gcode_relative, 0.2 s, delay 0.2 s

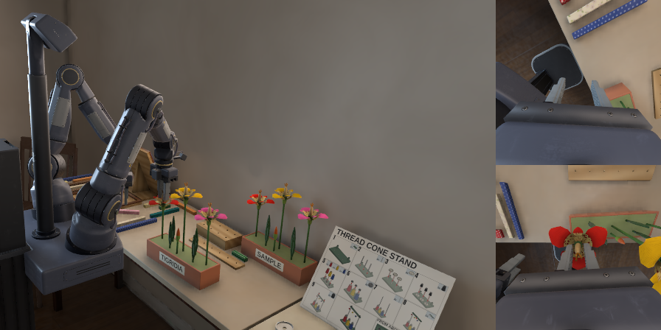R 391 -69 253, 1 0 -100, 9 -100 1, 21. L 302 119 182, 0 0 -100, 86 -50 -1, 50. Base. Camera -552 -1445 925, 68 67 -30, 72 -69 8

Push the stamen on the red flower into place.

T1 G91 G1 X-0.2 Y-0.2 Z23.6
